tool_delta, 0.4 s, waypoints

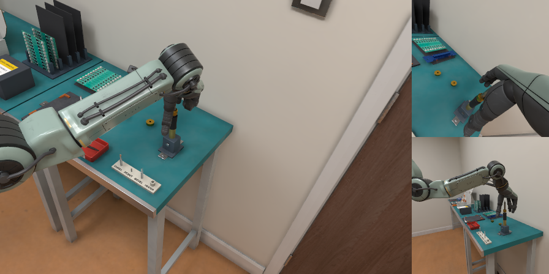R -13 565 673, -9 100 3, 28 0 96, 113, tips 19 -11 148, 31 122 150, 8 121 150, -13 48 79. Camera 702, 9 69 72, 99 -13 0

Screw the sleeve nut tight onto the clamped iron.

R502499492501494477472t500513500i500483500m500482500r500500499
